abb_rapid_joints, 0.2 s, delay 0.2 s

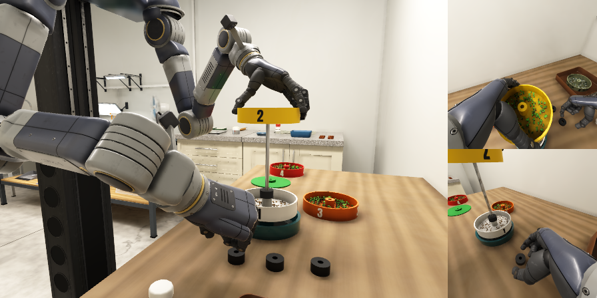R joints 69 23 -66 77 70 -73 -29, 446 -170 59, -27 52 -81, 89 46 0, 26, tips 15 18 124, 15 76 126, 7 43 74, -10 40 66, -21 39 60. L joints 1 22 -25 113 13 -87 40, 471 0 252, 1 -47 -88, -100 0 -1, 96, tips 16 24 116, 21 -117 118, 5 -117 120, -12 -113 118, -28 -107 101. Torso joints 724. Base. Camera 605 -563 268, -38 91 -16, 92 38 -1
T_ROB_R: MoveAbsJ [68.6,23.3,-66.4,77.0,70.1,-73.0,-29.0], vmax, fine, tool0;
T_ROB_R: g_MoveTo 26.4;
T_ROB_R: Set_thumb [14.8,18.1,124.1];
T_ROB_R: Set_index [15.3,75.6,125.5];
T_ROB_R: Set_middle [6.5,43.4,74.3];
T_ROB_R: Set_ring [-9.7,39.9,65.7];
T_ROB_R: Set_little [-21.0,38.9,59.5];
T_ROB_L: MoveAbsJ [1.2,22.1,-25.0,113.1,12.9,-86.7,40.3], vmax, fine, tool0;
T_ROB_L: g_MoveTo 96.0;
T_ROB_L: Set_thumb [15.7,23.7,116.3];
T_ROB_L: Set_index [21.3,-117.4,117.5];
T_ROB_L: Set_middle [4.7,-116.5,119.7];
T_ROB_L: Set_ring [-12.3,-112.9,118.3];
T_ROB_L: Set_little [-28.1,-106.5,100.6];
Set_torso [723.9];
Set_base [0.0,0.0,0.0];

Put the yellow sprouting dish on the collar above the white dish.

T_ROB_R: g_MoveTo 26.6;
T_ROB_R: Set_thumb [14.9,18.0,124.1];
T_ROB_R: Set_index [15.3,75.5,125.5];
T_ROB_R: Set_middle [6.6,43.5,73.7];
T_ROB_R: Set_ring [-9.8,39.8,65.6];
T_ROB_R: Set_little [-20.7,38.8,59.5];
T_ROB_L: MoveAbsJ [1.3,21.6,-25.0,113.3,12.8,-86.5,40.1], vmax, fine, tool0;
T_ROB_L: Set_thumb [13.3,21.5,116.9];
T_ROB_L: Set_index [19.4,-106.6,121.7];
T_ROB_L: Set_middle [5.7,-113.5,120.7];
T_ROB_L: Set_ring [-11.7,-107.5,119.7];
T_ROB_L: Set_little [-28.1,-107.0,100.1];
Set_base [0.0,0.1,0.0];
